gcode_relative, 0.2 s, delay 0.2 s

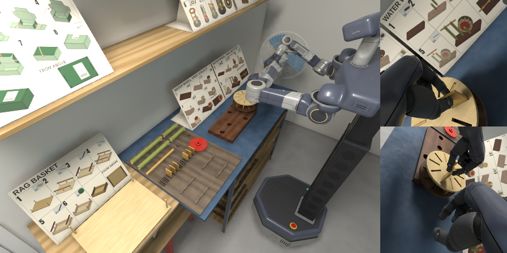R 475 -306 208, 0 1 -100, 27 96 1, 6, tips 15 32 124, 16 62 125, 6 44 74, -10 40 66, -22 39 59. L 518 -132 173, 5 -2 -100, -95 30 -5, 0, tips 15 -40 124, 16 -56 125, 7 -44 69, -10 -41 61, -21 -40 55. Base. Camera 80 1133 990, 46 -58 -67, -80 -60 -2

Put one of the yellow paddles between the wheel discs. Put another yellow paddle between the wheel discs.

T1 G91 G1 X0.0 Y0.0 Z0.0 A0.0 B0.0 C0.0 S6.0
T2 G91 G1 X0.0 Y-0.1 Z-9.0 A0.6 B-0.3 C-0.5 S0.0
